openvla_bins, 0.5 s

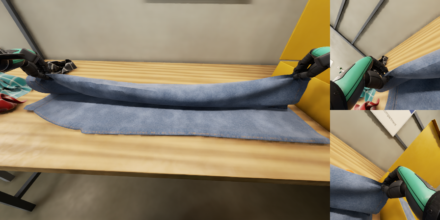R 451 -116 409, 16 34 93, 17 -93 32, 0, tips 17 47 122, 17 59 126, 3 51 124, -12 50 122, -28 51 109. L -444 -125 444, -17 41 89, 19 90 -38, 0, tips 17 -43 123, 23 -59 126, 4 -56 125, -12 -50 121, -28 -53 109. Base. Head -2 20. Camera 1127, 1 -77 -64

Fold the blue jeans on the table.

129 137 130 129 125 126 0 128 128 128 128 128 128 128 128 128 128 128 128 128 128 128 128 132 129 132 131 131 0 128 128 128 128 128 128 128 128 128 128 128 128 128 128 128 128 128 128 128 128
